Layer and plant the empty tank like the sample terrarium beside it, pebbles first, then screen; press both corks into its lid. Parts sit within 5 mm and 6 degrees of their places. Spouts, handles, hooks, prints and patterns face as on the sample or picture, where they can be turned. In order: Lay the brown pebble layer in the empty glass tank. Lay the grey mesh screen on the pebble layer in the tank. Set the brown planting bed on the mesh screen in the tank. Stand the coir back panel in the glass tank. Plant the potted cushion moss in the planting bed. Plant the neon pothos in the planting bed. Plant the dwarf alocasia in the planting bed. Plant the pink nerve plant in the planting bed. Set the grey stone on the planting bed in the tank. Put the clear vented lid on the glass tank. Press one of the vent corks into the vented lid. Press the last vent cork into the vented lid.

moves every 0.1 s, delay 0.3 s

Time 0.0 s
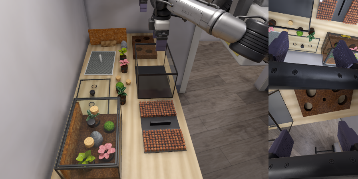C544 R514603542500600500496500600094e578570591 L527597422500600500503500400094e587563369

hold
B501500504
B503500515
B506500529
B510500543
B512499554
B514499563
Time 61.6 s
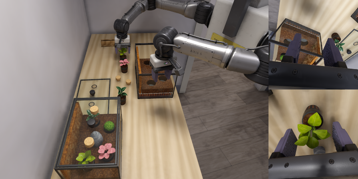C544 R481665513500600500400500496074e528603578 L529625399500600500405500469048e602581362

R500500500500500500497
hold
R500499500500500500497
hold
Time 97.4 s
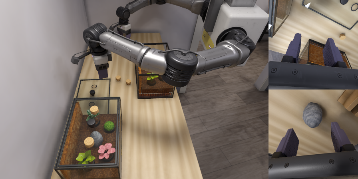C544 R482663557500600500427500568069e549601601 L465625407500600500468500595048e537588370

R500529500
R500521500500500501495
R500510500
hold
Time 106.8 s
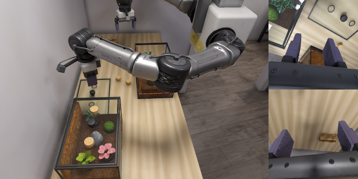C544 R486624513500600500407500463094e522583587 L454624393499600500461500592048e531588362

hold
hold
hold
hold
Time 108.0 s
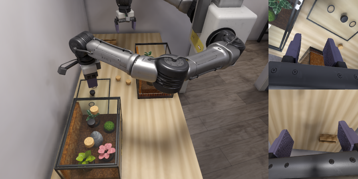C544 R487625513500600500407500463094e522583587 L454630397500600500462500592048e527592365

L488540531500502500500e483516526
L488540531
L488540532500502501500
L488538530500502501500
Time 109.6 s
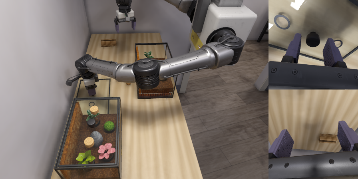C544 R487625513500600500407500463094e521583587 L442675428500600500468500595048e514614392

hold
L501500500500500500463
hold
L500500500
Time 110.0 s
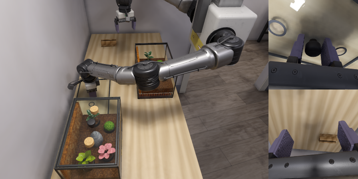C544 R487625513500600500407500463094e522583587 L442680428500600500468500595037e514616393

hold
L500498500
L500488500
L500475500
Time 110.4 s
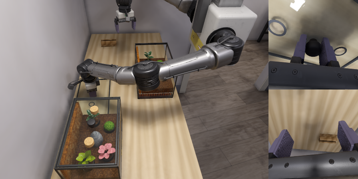C544 R487625513500600500407500463094e522583587 L442680428500600500468500595029e514616392

L500461500
L503451501e500473491
L508447503e502470488
L514449505e504472487
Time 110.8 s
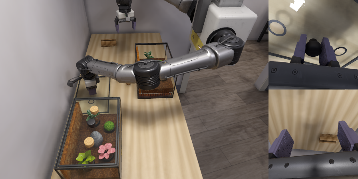C544 R487625513500600500407500463094e522583587 L442673428500600500468500595029e514613391

L520453507e506475485
L526456510e508476484
L531460512e510476483
L536466513500501499500
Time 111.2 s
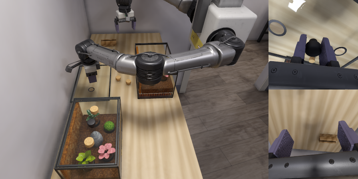C544 R487625513500600500407500463094e522583587 L448648430499600500468500595029e516599384

L541472515
L544478517
L546483517e509487488
L547487518e508489490
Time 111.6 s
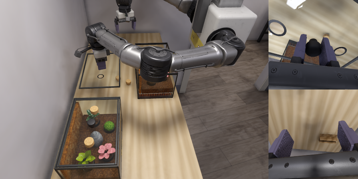C544 R487625513500600500407500463094e522583587 L461635435499600500469500595029e519592379

L548491518e507492491
L549494519e505493494
L549497519e503494497
L548500519e501495500
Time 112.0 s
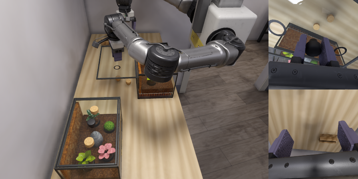C544 R487625513500600500407500463094e522583587 L482628443499600500469500595029e523587373

L548502518e499495504
L549504518e497497506
L549506519501501499500e495497511
L547508518e494496513
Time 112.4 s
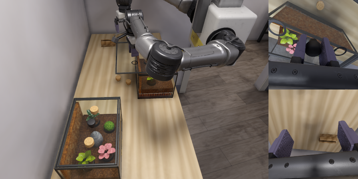C544 R487625513500600500407500463094e522583587 L503627451499600500469500595029e524584372

L538507515e494495514
L527506511
L514503506
hold
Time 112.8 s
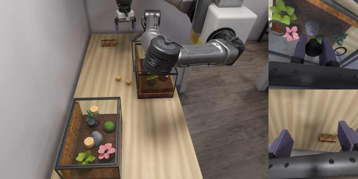C544 R487625513500600500407500463094e522583587 L523630458500600500469500595029e523582376

L501499500
hold
L500500500
L499503501
L499507501
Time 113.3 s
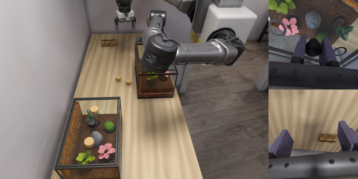C544 R487625513500600500407500463094e522583587 L528632460500600500469500595029e521581379

L500509501
L500509500
L500506500
L500503499
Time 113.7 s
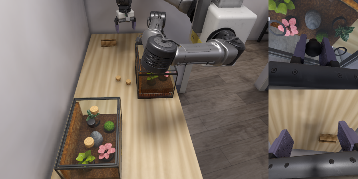C544 R487625513500600500407500463094e522583587 L528634461500600500469500595029e520583379

L500501499
L500501499500500500500
hold
hold
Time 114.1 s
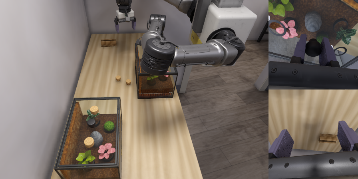C544 R487625513500600500407500463094e522583587 L528636461500600500469500595029e520584379

L500502500500500500515
hold
hold
hold
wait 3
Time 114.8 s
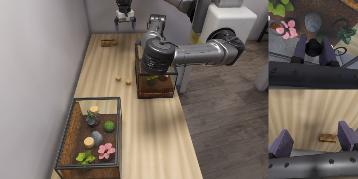C544 R487625513500600500407500463094e522583587 L528636461500600500469500595029e520584379

hold
L500493500
L500480500
L499470500500500500504
L499468499
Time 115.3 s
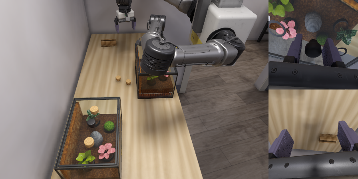C544 R487625513500600500407500463094e522583587 L528637460500600500469500595044e520585379

L493473498500502498500
L483481497501506496500
L471491495502508494500e502505493
L459499492502508493500
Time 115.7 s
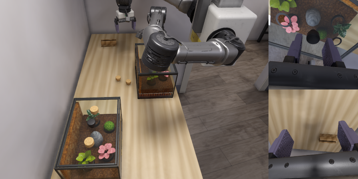C544 R487625513500600500407500463094e522583587 L528626460500600500469500595044e522579379

L454507490501508492500
L455515491501509493500
L458523492501509493500
L463531493501508493500e492522507
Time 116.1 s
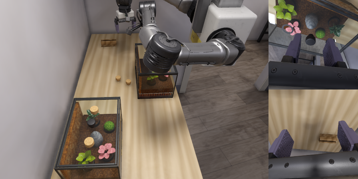C544 R487625513500600500407500463094e522583587 L516620458509600502479500598048e523580376

L472539494500507495500e493522507
L484545496500504497500e495525504
L493549499500502499500e497527501
L498550500500501500500e498526501
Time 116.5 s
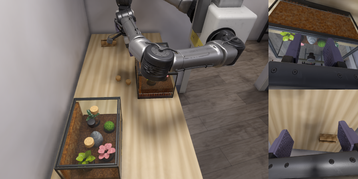C544 R487625513500600500407500463094e522583587 L496632454522598502494500600048e519593379

Re500501500 L500551500e499526502
L500550500e499527503
L500544501e500522502
L500535500
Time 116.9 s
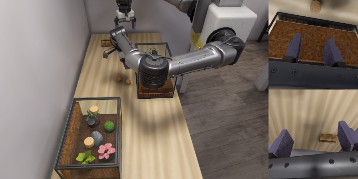C544 R487625513500600500407500463094e522583587 L493650453524597501497500600048e518602379

L500521500
L500509500
hold
hold
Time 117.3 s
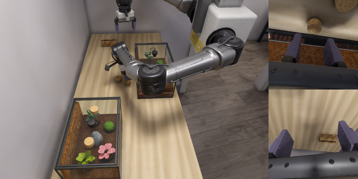C544 R487625513500600500407500463094e522583587 L493670453524597501497500600048e518612381

L500499500
hold
L500501500
L500508500
L500515500500500500490
L500516500
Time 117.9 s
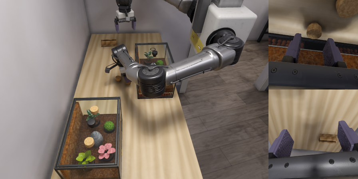C544 R487625513500600500407500463094e522583587 L493672453524597501497500600048e518613381

L500514500
L500508500
hold
hold
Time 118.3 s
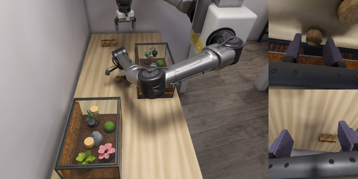C544 R487625513500600500407500463094e522583587 L493677453524597501497500600043e518616381

L500500500500500500462
hold
hold
hold
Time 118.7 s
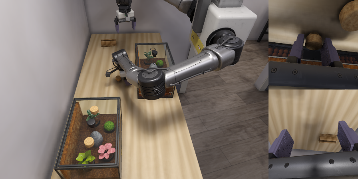C544 R487625513500600500407500463094e522583587 L493679453524597501497500600038e518617381

L500494500
L500482500
L500468500
L500457500e499476497
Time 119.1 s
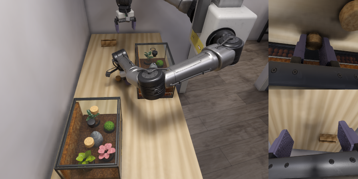C544 R487625513500600500407500463094e522583587 L493679453524597501497500600030e518617381

L500452500e499472498
L499449500e499472497
L500449500e501473498
L501449499e501473500
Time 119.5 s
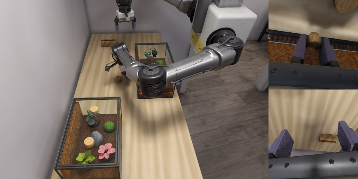C544 R487625513500600500407500463094e522583587 L493666453524597501497500600029e518610380

L506450498e503473498
L511451497
L521457495
L532465492
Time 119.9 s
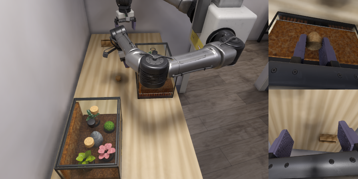C544 R487625513500600500407500463094e522583587 L494641453524597501497500600029e519595379

L540477489e514486480
L546490487e516491476
L548502486e515498478
L547512487e514504479
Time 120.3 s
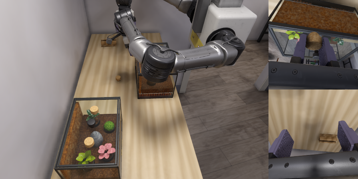C544 R487625513500600500407500463094e522583587 L502625451524597501497500600029e522588375

L540517489
L528519493
L516515496
L506507498
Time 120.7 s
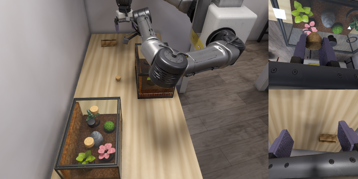C544 R487625513500600500407500463094e522583587 L525625445524597501497500600029e529588363

hold
hold
L500504501
L500508501
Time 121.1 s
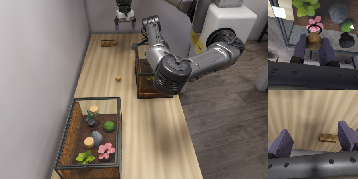C544 R487625513500600500407500463094e522583587 L531630443524597501497500600029e530590362

L500509500
L500509500
L500509500
L500509500
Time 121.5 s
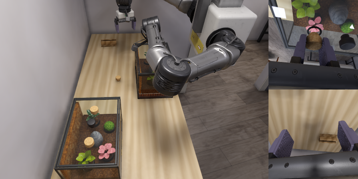C544 R487625513500600500407500463094e522583587 L531631443524597501497500600029e530591362

L500510500
L501511499
L501513499
L501514499
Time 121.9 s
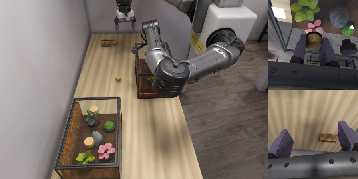C544 R487625513500600500407500463094e522583587 L531635443524597501497500600029e530593362

L501513499
L501515499
hold
hold
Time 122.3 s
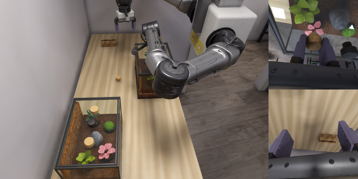C544 R487625513500600500407500463094e522583587 L531636443524597501497499600030e530594361

L501512499
L501508499
L501505499e501498499
L501503499e501497499
L501502499
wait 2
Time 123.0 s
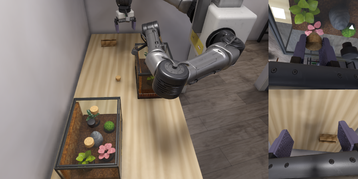C544 R487625513500600500407500463094e522584587 L531636443524597501497499600030e530593361

hold
L501502499500500500515
hold
hold
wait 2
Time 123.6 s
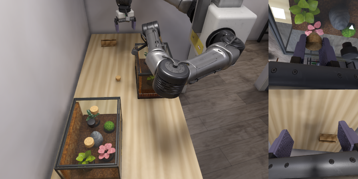C544 R487625513500600500407500463094e522583587 L531636443524597501497499600030e530593361

hold
L500494499
L500481499
L498470500500500500504
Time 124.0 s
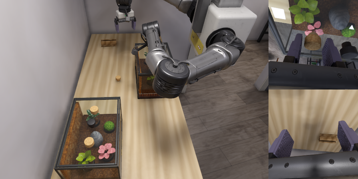C544 R487625513500600500407500463094e522583587 L531636443524597501497499600044e530593361

L494469502500500501500
L484475506500500503500
L469483511499500505500e491488515
L457492515499500506500e487492520
